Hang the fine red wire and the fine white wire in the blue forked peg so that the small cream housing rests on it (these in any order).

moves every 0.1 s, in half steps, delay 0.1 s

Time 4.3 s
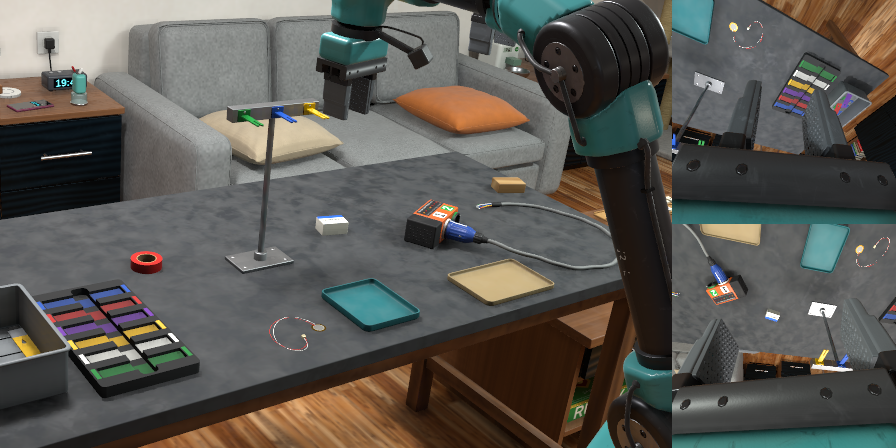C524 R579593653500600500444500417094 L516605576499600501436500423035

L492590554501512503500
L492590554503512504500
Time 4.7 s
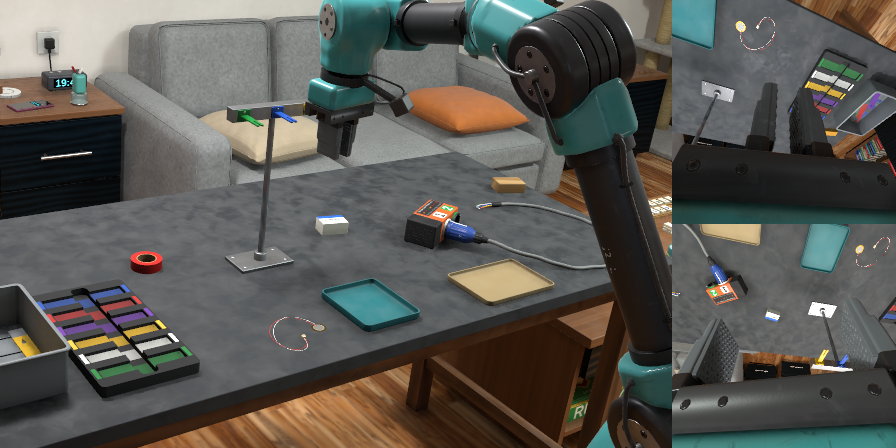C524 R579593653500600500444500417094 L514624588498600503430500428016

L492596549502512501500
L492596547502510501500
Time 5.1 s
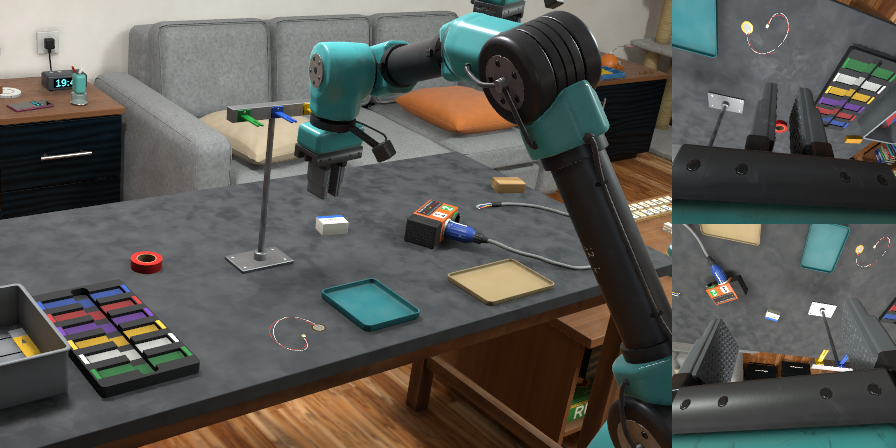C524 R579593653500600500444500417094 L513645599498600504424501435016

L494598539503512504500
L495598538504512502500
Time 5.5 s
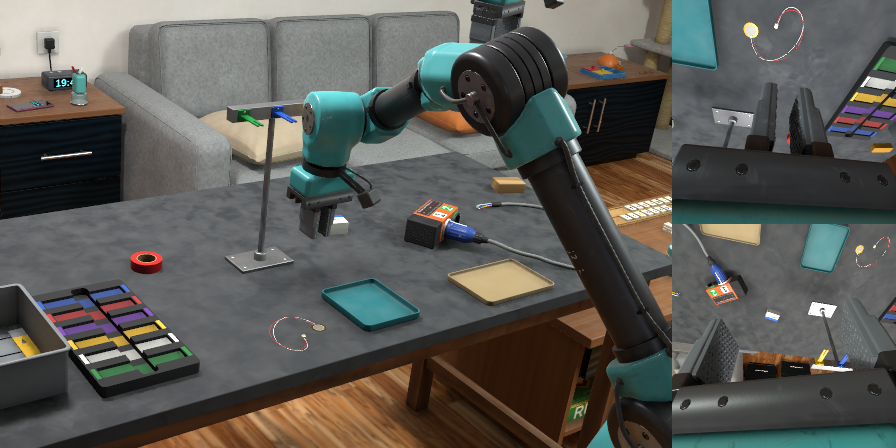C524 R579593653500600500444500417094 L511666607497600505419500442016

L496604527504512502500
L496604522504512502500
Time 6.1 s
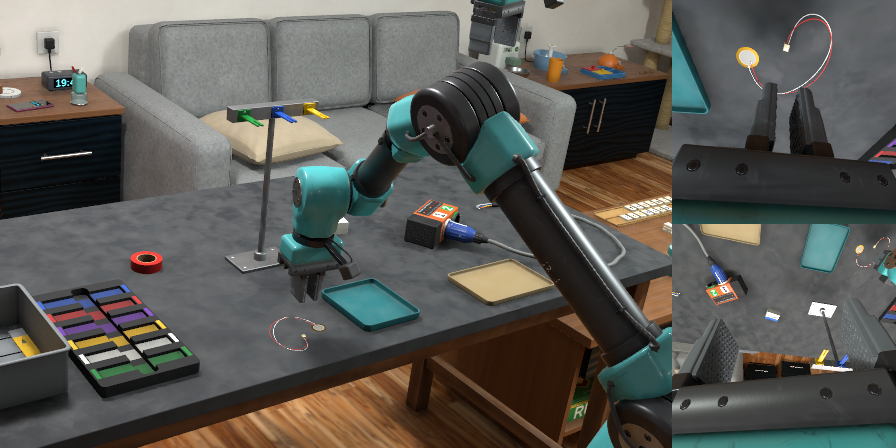C524 R579593653500600500444500417094 L510700614497600507412500452016

L499558502
L500542500
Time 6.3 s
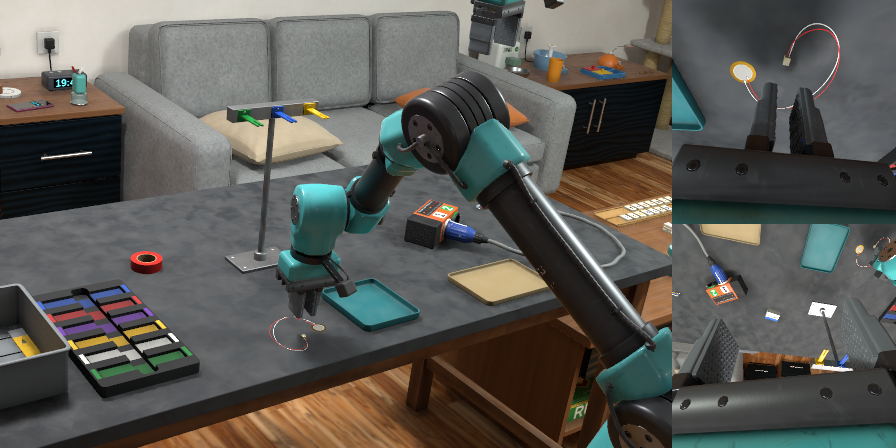C524 R579593653500600500444500417094 L510707614497600508411500454016

L502524501
hold
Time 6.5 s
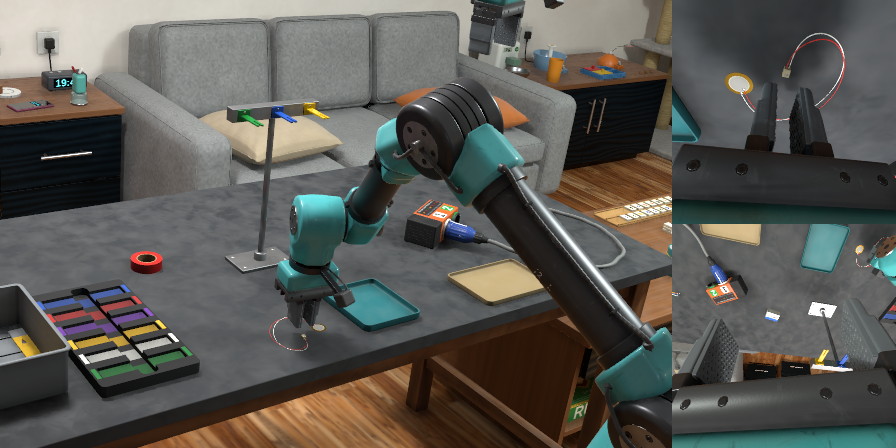C524 R579593653500600500444500417094 L510711614496600508411500454016

hold
hold
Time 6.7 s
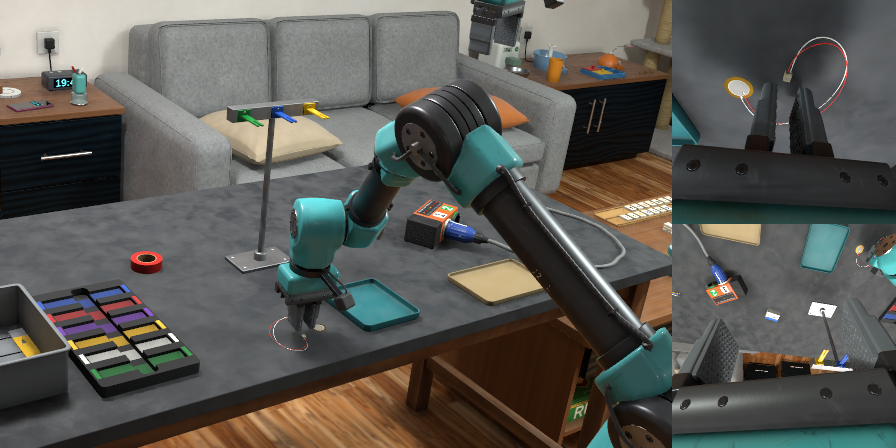C524 R579593653500600500444500417094 L510711615496600508411500454016

hold
L499506502500506500500
L501512503499510502500
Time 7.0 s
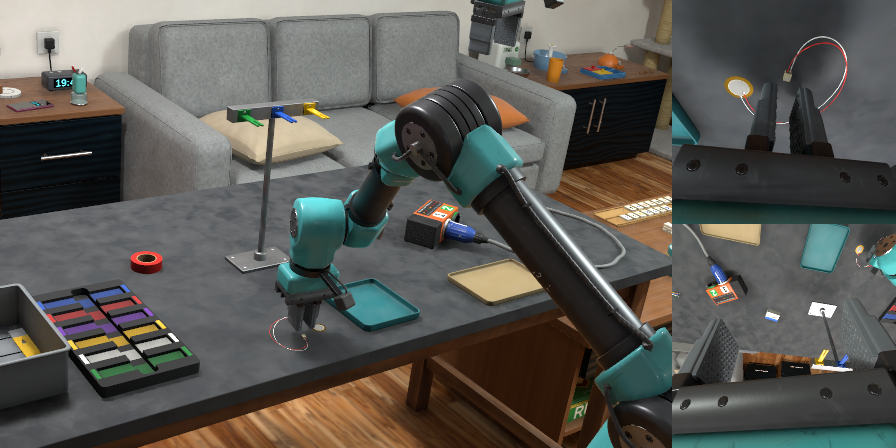C524 R579593653500600500444500417094 L510711615496600508411500454016

L501516503499510502500
L501516503500510500500
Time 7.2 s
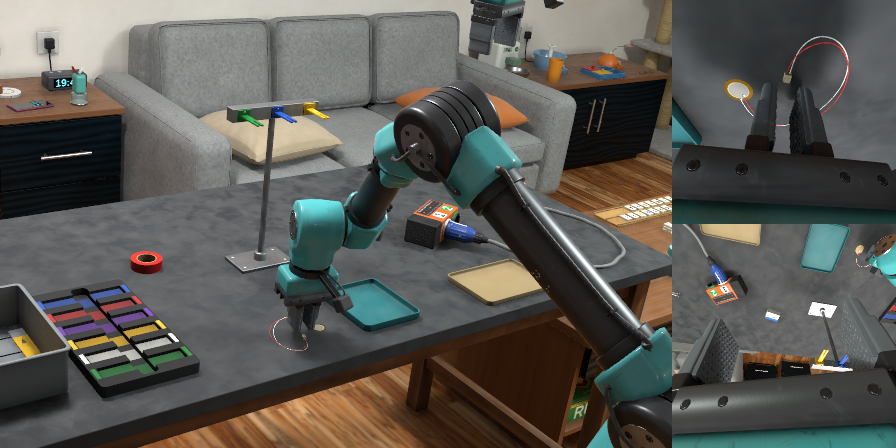C524 R579593653500600500444500417094 L510713615496600508410500457016

L500514500
L500510500
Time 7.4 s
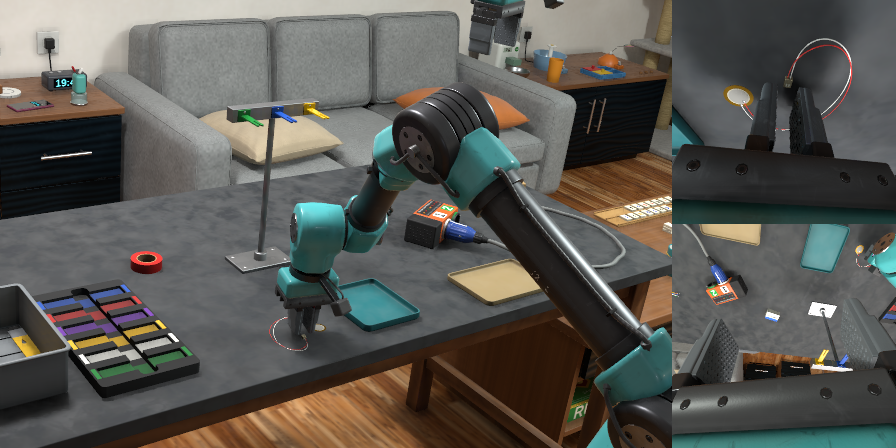C524 R579593653500600500444500417094 L510714615496600508408500461016

L500506500
hold
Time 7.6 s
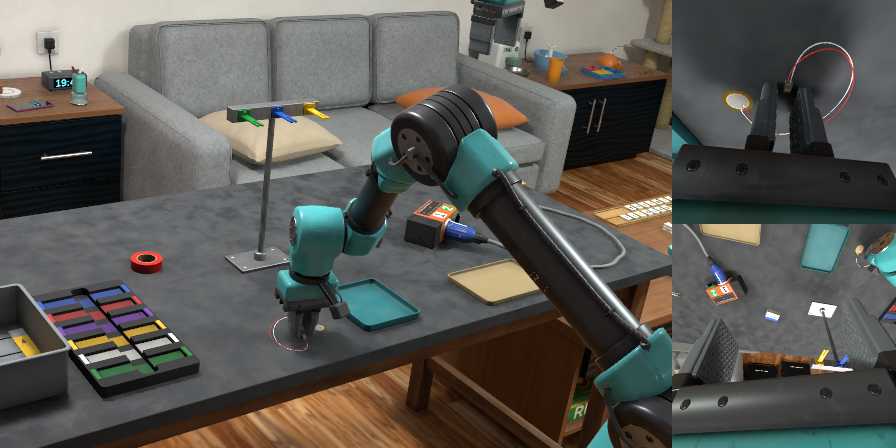C524 R579593653500600500444500417094 L510715615496600508408500461016

hold
L500500500500500500484
hold
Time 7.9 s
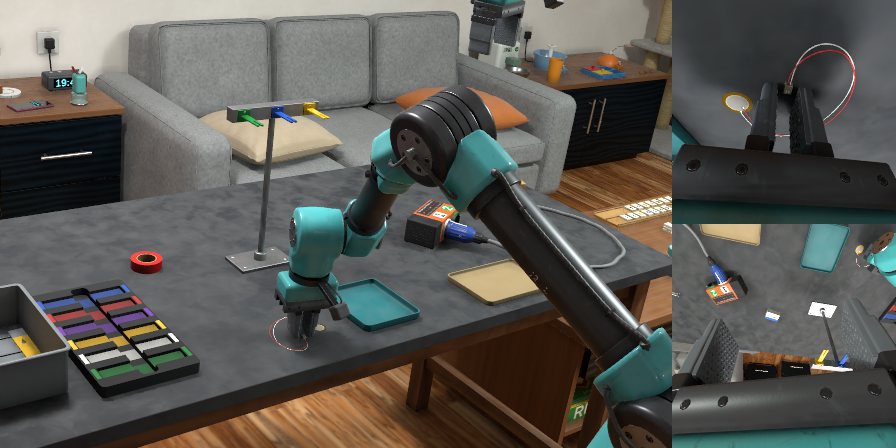C524 R579593653500600500444500417094 L510716615496600508408500461016

hold
hold
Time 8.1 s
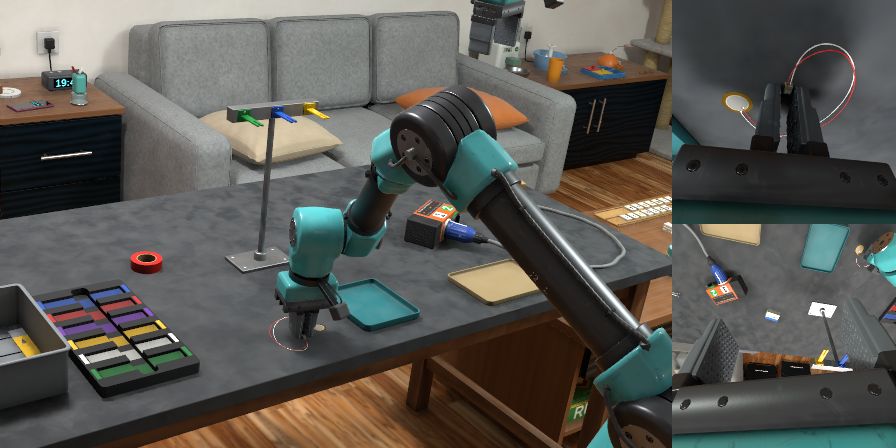C524 R579593653500600500444500417094 L510716615496600508408500461006

hold
hold
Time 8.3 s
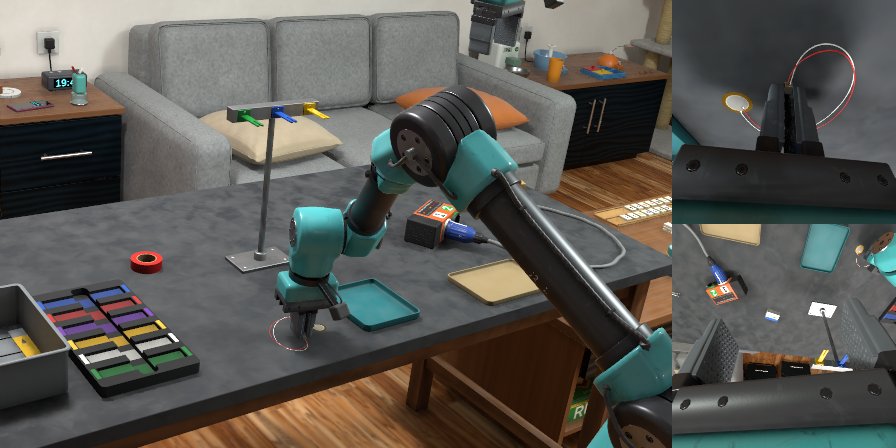C524 R579593653500600500444500417094 L510716615496600508408500461005

L500484500501502503500
L499468502502500505500
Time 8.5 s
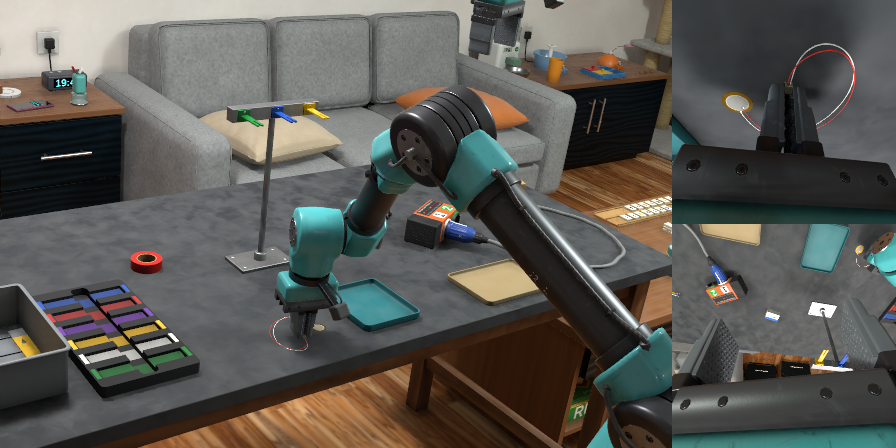C524 R579593653500600500444500417094 L510716615496600508408500461005

L497448505502498514500
L495434511502494523500
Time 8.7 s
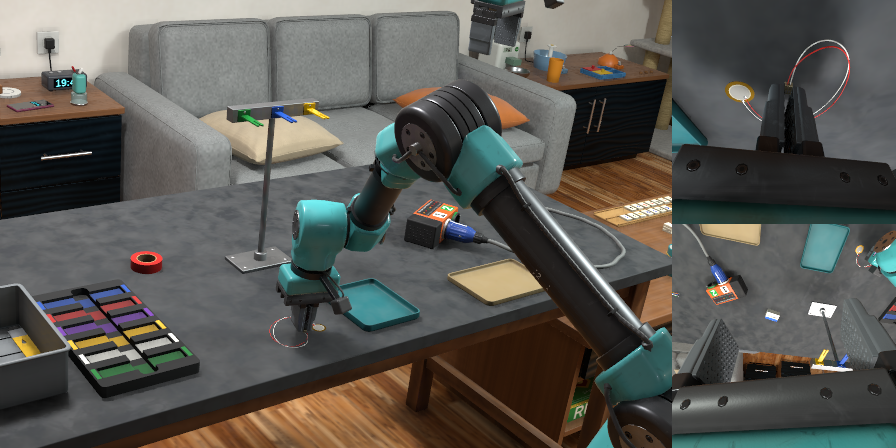C524 R579593653500600500444500417094 L510711615493599509408497461005

L495428520507494528500
L494430530510494529500
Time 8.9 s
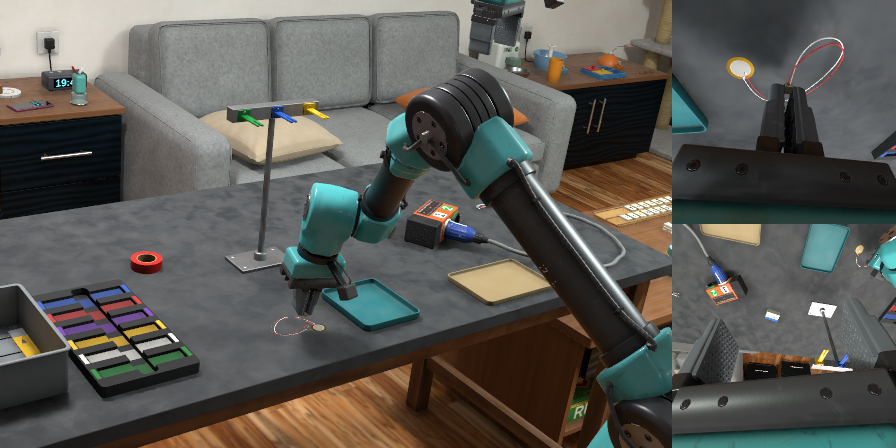C524 R579593653500600500444500417094 L509703617483598509410489459005

L494428544515492529500
L496434549518492527500
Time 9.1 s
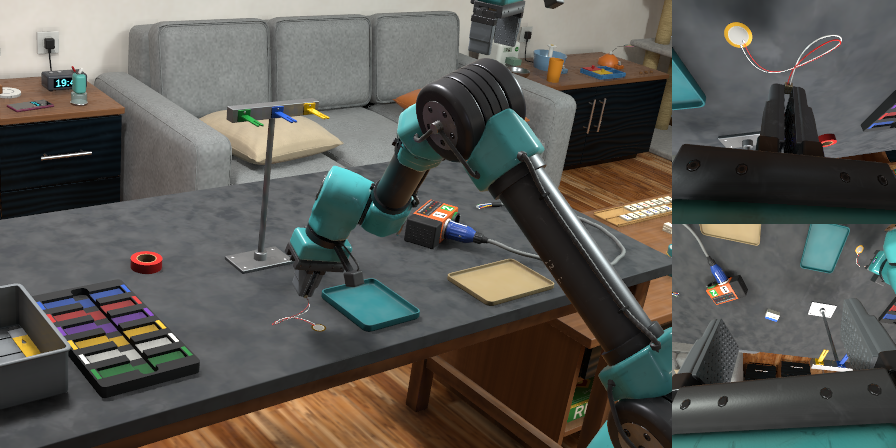C524 R579593653500600500444500417094 L509695621472595513412480456005

L495436551521494526500
L493436555524494525500
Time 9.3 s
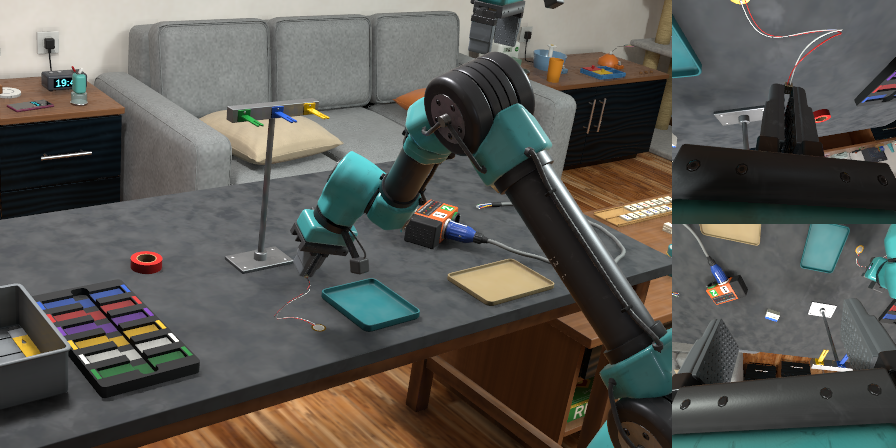C524 R579593653500600500444500417094 L508688626462591518416475452005

L493436556526494524500
L495436556529494523500
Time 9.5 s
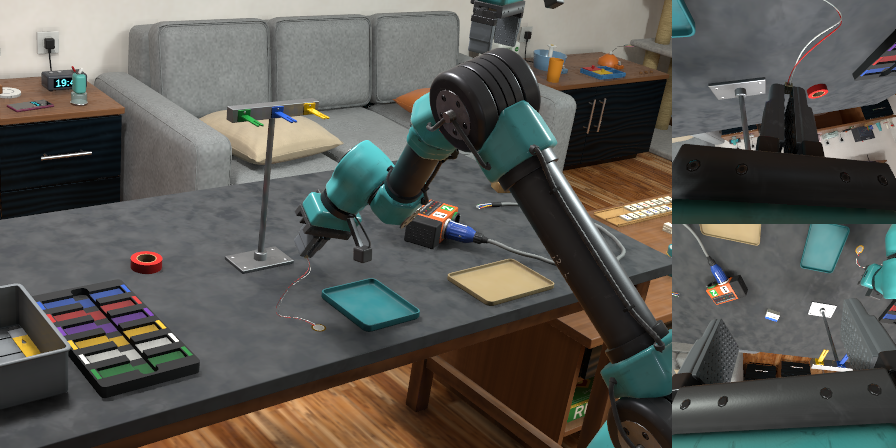C524 R579593653500600500444500417094 L507681632453585525420472447005

L496436554530494521500
L494434553532494520500
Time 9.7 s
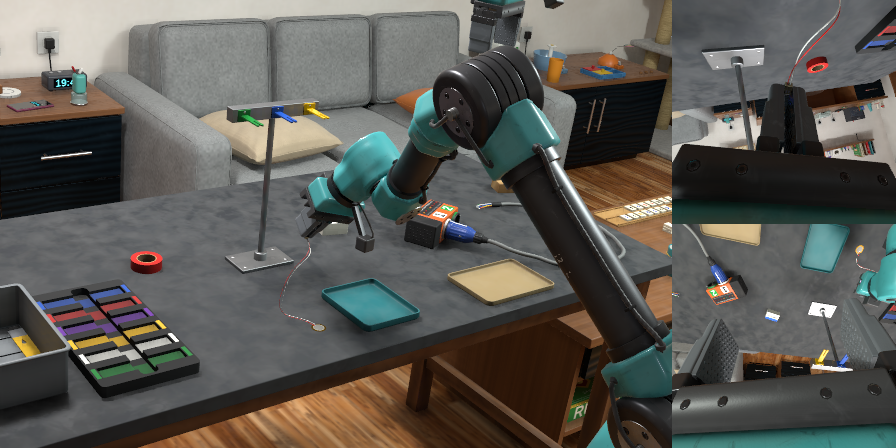C524 R579593653500600500444500417094 L507674638446577532424471442005

L493434552533496518500
L492436547534498517500
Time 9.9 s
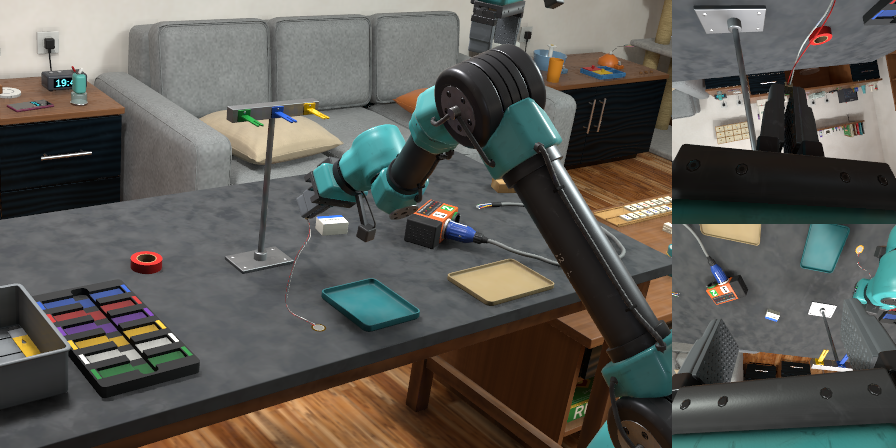C524 R579593653500600500444500417094 L507667644439569540427472437005

L492436545535498515500
L491434542537498516500
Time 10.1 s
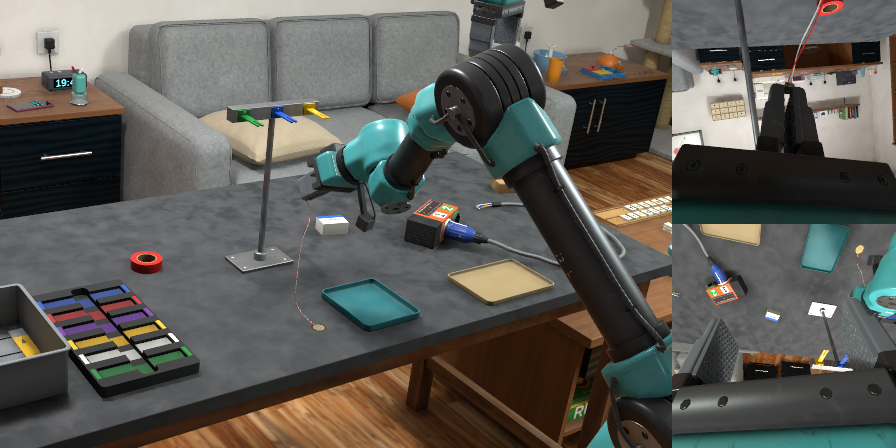C524 R579593653500600500444500417094 L506660649435560547429476433005

L491434538535500515500
L490432535536502513500
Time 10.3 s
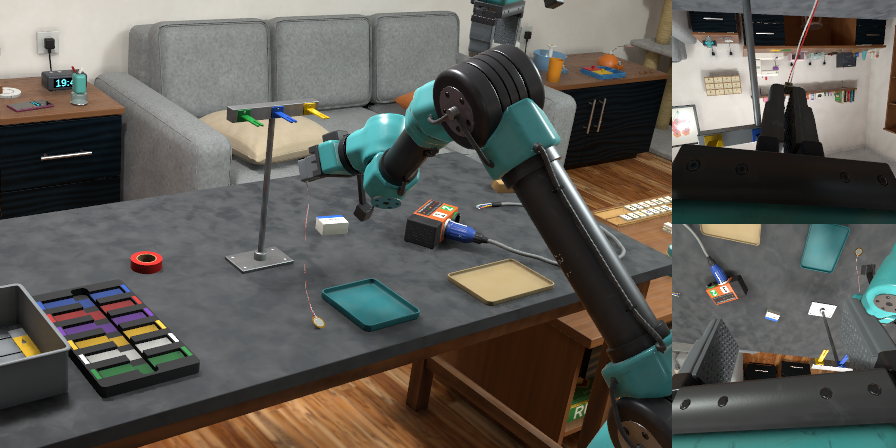C524 R579593653500600500444500417094 L505653653432549554431481430005

L489434532537504511500
L488436530537504511500
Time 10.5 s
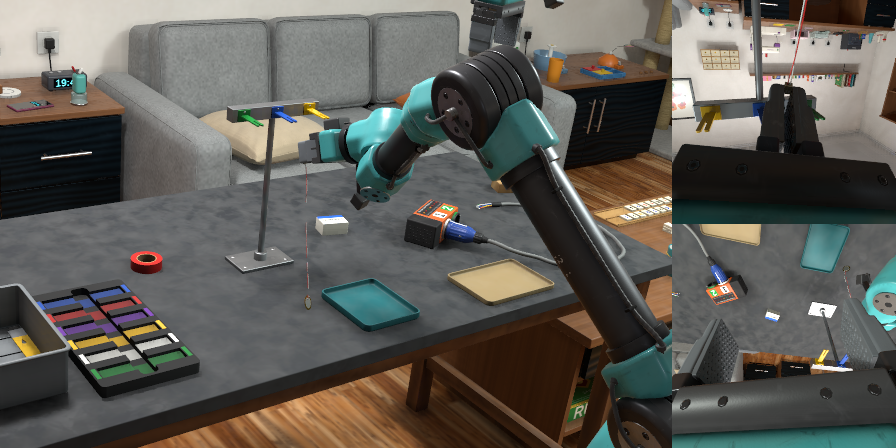C524 R579593653500600500444500417094 L504645657430538561431487429005

L488444525533504509500
L489452522527506509500
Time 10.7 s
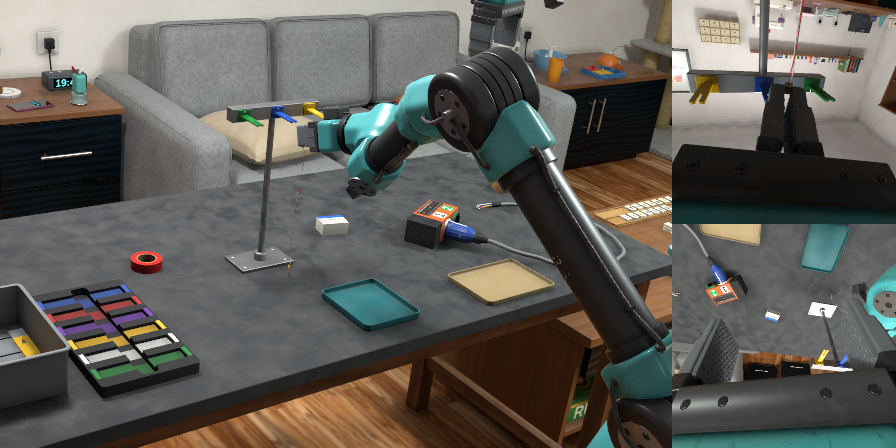C524 R579593653500600500444500417094 L503638660430527566431494428005

L490464515517504506500
L492474512509500504500
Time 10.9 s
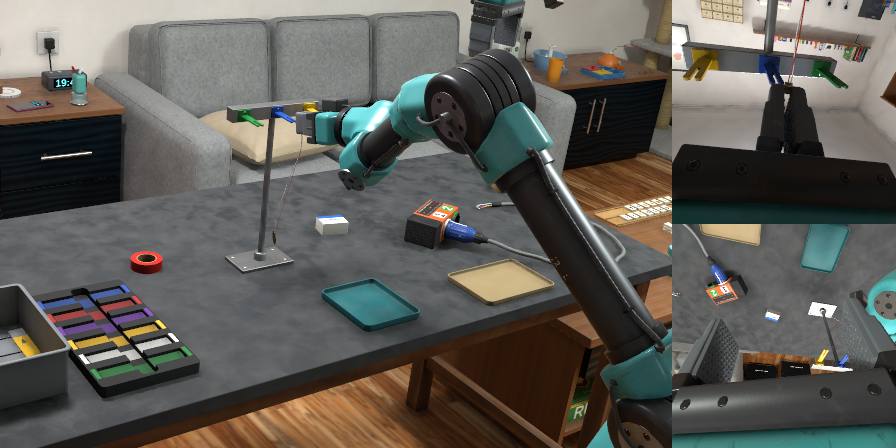C524 R579593653500600500444500417094 L502633662430519569429498429005

L496486507
L498494504502500501500
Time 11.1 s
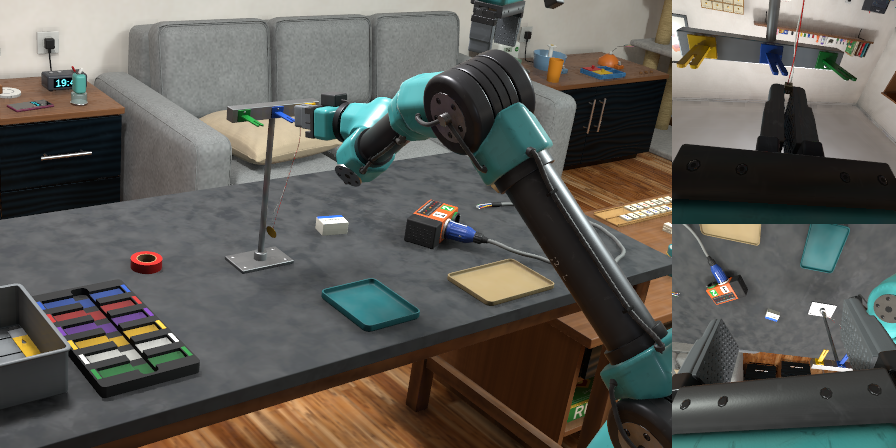C524 R579593653500600500444500417094 L501631663430516570429499429005

hold
hold
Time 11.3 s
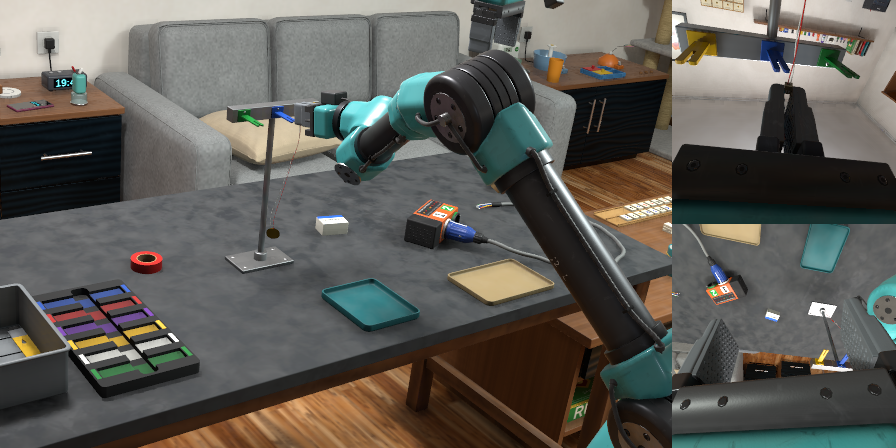C524 R579593653500600500444500417094 L501631663430516570429500429005

hold
hold
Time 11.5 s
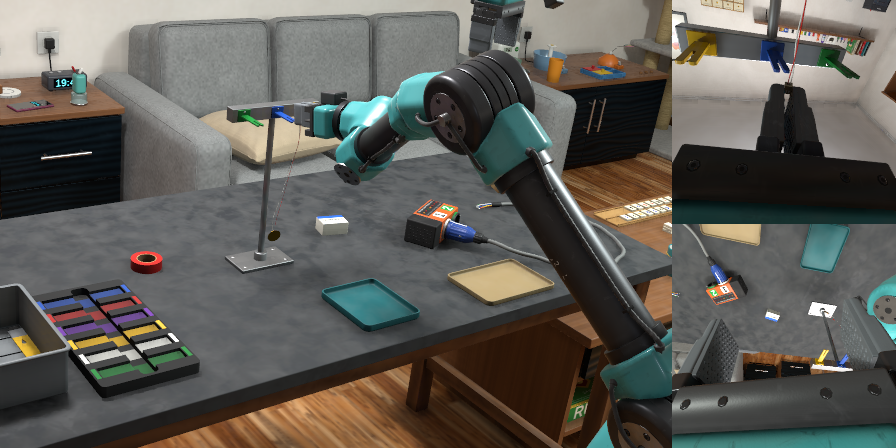C524 R579593653500600500444500417094 L501631663430516570429500429005

hold
hold
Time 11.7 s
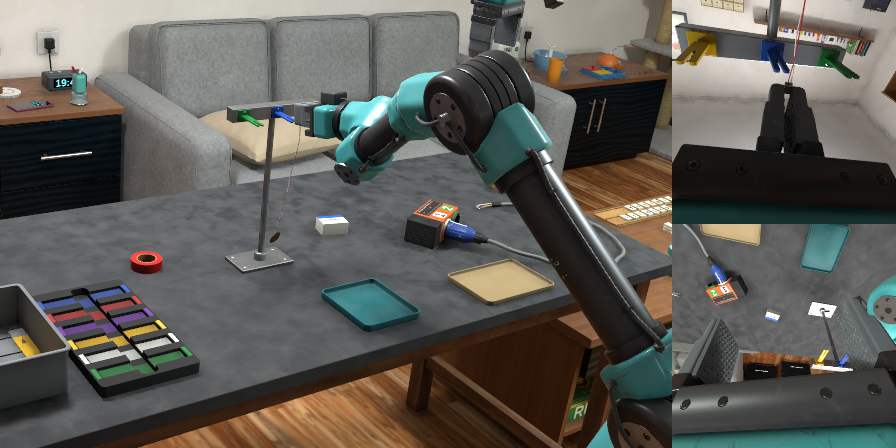C524 R579593653500600500444500417094 L501631663430516570429500429005

hold
hold
